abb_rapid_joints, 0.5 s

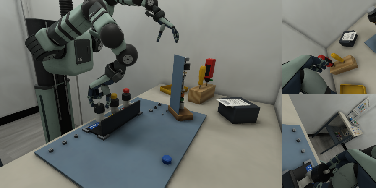R joints 123 -7 -47 85 -74 -72 -153, 408 -335 110, 0 -1 -100, -100 -6 0, 27, tips 13 12 104, 13 66 106, 5 36 62, -9 34 55. L joints 159 4 27 87 30 -34 -6, 571 117 318, 0 0 -100, -100 0 0, 81, tips 13 10 103, 18 -89 104, 3 -89 105, -11 -90 102. Torso joints 651. Base. Camera 691 -817 352, -25 91 -34, 96 27 2
T_ROB_R: MoveAbsJ [123.3,-7.0,-47.0,84.8,-73.8,-71.7,-153.3], vmax, fine, tool0;
T_ROB_R: g_MoveTo 26.5;
T_ROB_R: Set_thumb [12.7,12.2,104.4];
T_ROB_R: Set_index [12.8,66.4,105.8];
T_ROB_R: Set_middle [5.4,36.3,62.2];
T_ROB_R: Set_ring [-8.6,33.6,55.1];
T_ROB_L: MoveAbsJ [158.5,3.9,26.9,87.1,30.2,-33.9,-6.2], vmax, fine, tool0;
T_ROB_L: g_MoveTo 80.6;
T_ROB_L: Set_thumb [12.6,10.3,103.3];
T_ROB_L: Set_index [17.8,-89.0,104.3];
T_ROB_L: Set_middle [3.3,-89.5,105.3];
T_ROB_L: Set_ring [-10.6,-90.1,102.1];
Set_torso [651.1];
Set_base [0.0,0.0,0.0];

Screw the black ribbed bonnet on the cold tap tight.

T_ROB_R: MoveAbsJ [123.3,-7.1,-47.2,84.9,-73.7,-71.6,-153.4], vmax, fine, tool0;
T_ROB_R: g_MoveTo 23.5;
T_ROB_R: Set_thumb [12.7,15.2,104.4];
T_ROB_R: Set_index [12.8,63.4,105.8];
T_ROB_R: Set_middle [5.4,36.3,62.3];
T_ROB_R: Set_ring [-8.6,34.2,54.7];
